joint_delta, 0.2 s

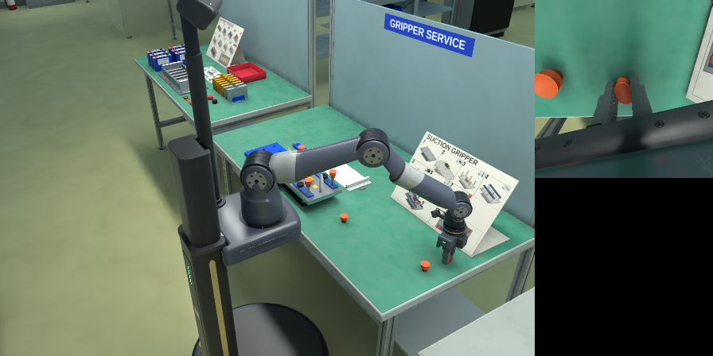R joints 37 79 41 0 60 38, 561 -378 20, -1 0 -100, 96 27 -1, 19. Torso joints 582. Base. Camera -483 -1179 1140, 37 76 -54, 88 -46 -5

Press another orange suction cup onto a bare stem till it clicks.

R491449552500499509481 B500500500
